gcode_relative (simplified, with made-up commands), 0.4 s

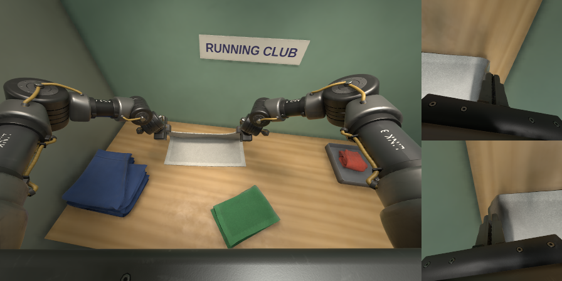R 669 -167 955, 53 1 -85, -85 0 -53, 3. L 671 233 965, 53 0 -84, 84 -1 53, 3. Base. Head 0 52. Camera 126 -1 1574, 62 0 -78, 0 -100 0

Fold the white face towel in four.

T1 G91 G1 X-26.1 Y0.1 Z-14.1 A0.0 B-4.5 C-0.1 S4.9
T2 G91 G1 X-27.7 Y0.5 Z-15.2 A0.0 B-4.8 C0.1 S5.2
